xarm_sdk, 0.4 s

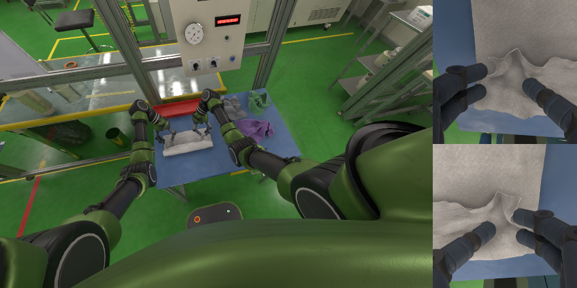R 587 -48 861, -30 0 -96, 0 -100 0, 18, tips 0 -18 145, 12 16 146, -12 18 146. L 588 167 862, -30 0 -96, 0 -100 0, 34, tips 0 26 145, 12 -25 147, -12 -26 146. Base. Camera 97 -15 1634, 45 -11 -89, -23 -97 0
right.set_servo_cartesian([586.7, -48.3, 860.9, 179.9, 17.2, 0.1])
right.set_gripper_position(119)
right.move_thumb(0.0, -17.6, 144.6)
right.move_index(11.5, 16.4, 145.7)
right.move_middle(-11.5, 18.0, 146.1)
left.set_servo_cartesian([587.7, 166.9, 861.5, -179.8, 17.2, 0.0])
left.set_gripper_position(232)
left.move_thumb(0.0, 26.1, 145.4)
left.move_index(11.5, -25.2, 146.6)
left.move_middle(-11.5, -25.6, 146.5)
base.move(0.0, 0.0, 0.0)

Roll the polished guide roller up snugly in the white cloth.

right.set_servo_cartesian([588.1, -48.3, 866.5, 179.9, 15.1, 0.1])
right.set_gripper_position(236)
right.move_thumb(0.0, -26.6, 145.6)
right.move_index(11.5, 25.4, 146.7)
right.move_middle(-11.5, 26.0, 147.1)
left.set_servo_cartesian([588.7, 166.9, 866.9, -179.9, 14.7, 0.0])
left.set_gripper_position(233)
left.move_thumb(0.0, 26.3, 145.5)
left.move_index(11.5, -25.4, 146.7)
left.move_middle(-11.5, -25.9, 146.5)
